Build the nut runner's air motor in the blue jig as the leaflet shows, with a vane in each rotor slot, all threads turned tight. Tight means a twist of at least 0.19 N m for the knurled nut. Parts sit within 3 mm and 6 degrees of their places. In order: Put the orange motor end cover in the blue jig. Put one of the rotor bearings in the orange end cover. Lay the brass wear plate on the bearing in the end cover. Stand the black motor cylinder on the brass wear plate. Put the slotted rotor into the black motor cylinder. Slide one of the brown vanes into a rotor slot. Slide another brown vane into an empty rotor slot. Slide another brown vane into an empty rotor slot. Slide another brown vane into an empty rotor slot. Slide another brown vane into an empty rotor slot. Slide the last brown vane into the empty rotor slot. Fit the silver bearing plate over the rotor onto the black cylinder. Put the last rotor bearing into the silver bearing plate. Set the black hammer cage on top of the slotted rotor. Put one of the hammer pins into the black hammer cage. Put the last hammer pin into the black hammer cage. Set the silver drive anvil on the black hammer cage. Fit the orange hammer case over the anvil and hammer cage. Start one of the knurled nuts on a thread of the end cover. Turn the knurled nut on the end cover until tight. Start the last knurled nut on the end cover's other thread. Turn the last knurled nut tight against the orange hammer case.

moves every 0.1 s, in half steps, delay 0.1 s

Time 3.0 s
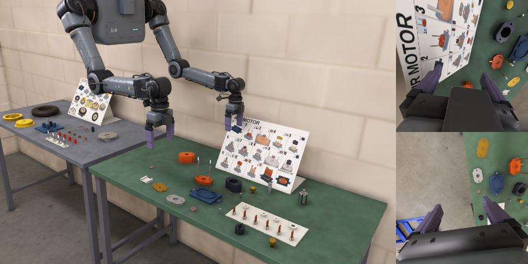C520 R469616537500600500562500578094e401570596 L550635641500600500438500422094e478571696

hold
B504498500
B515494500
B530489500
B542485500
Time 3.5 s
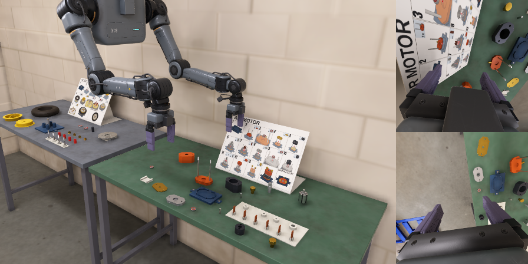C520 R471616534500600500562500578094e402570594 L551636638500600500438500422094e479571693

B550482500
B552481500
B550482501
B542485501
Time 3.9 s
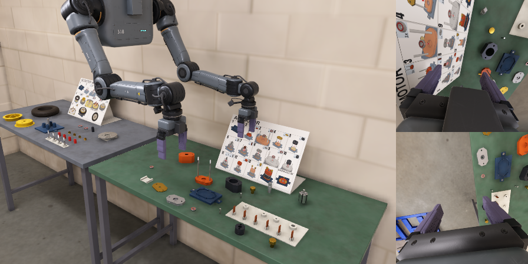C520 R482616516500600500562500578094e414570575 L563635620500600500438500422094e491571674

B531489500
B518493500
hold
hold
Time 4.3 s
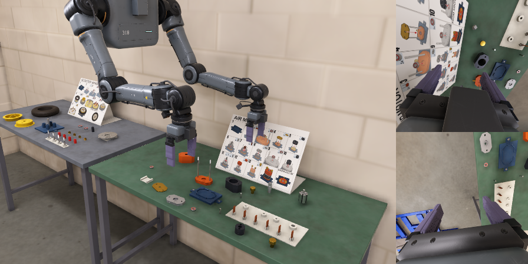C520 R491616502500600500562500578094e422570562 L571635606500600500438500422094e499571661

hold
hold
hold
hold
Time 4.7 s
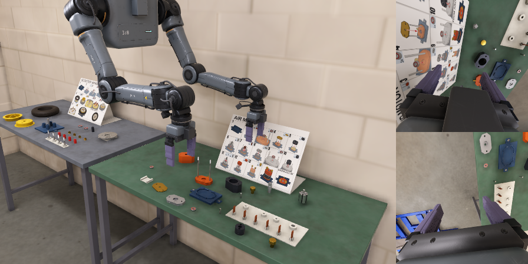C520 R490616503500600500562500578094e422570562 L571635607500600500438500422094e499571661

L492482506493500490500
L482462512481500478500
L467448520473500470500
L463432523467500462500
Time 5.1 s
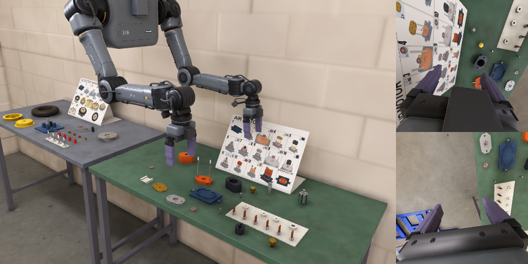C520 R490616503500600500562500578094e422570562 L568630609511599491438500422094e492575666

L459418528462500456500
L456410531460500451500
L454406531458500449500
L452402530458500451500
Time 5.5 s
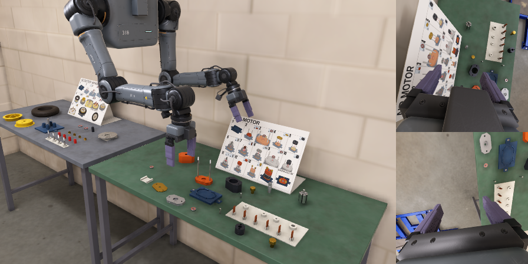C520 R490616503500600500562500578094e422570562 L558611615544583465438500422094e466583684

L454400533458500451500
L451398534458500449500
L449398536458500449500
L447394535456500448500
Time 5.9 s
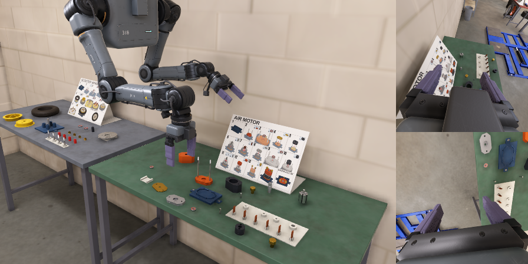C520 R490616503500600500562500578094e422570562 L547589622569547446438500421094e437578698

L446394537456500448500
L444394538456502448500
L441394540456502448500
L441396540456500448500
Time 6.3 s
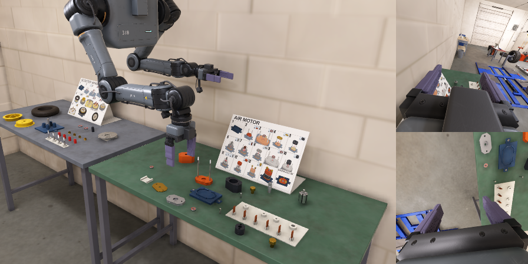C520 R490616503500600500562500578094e422570562 L535566630578500438438500422094e418565713

L444404538460500451500
L446412537462500456500
L459434528472500467500
L474460518481500478500
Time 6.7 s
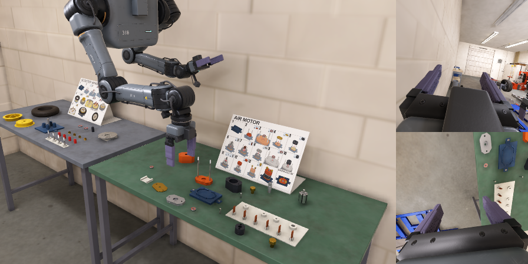C520 R490616503500600500562500578094e422570562 L523546638571457444438500421094e411557719

L487480509491500487500
L495492503497500495500
Le498500493
hold
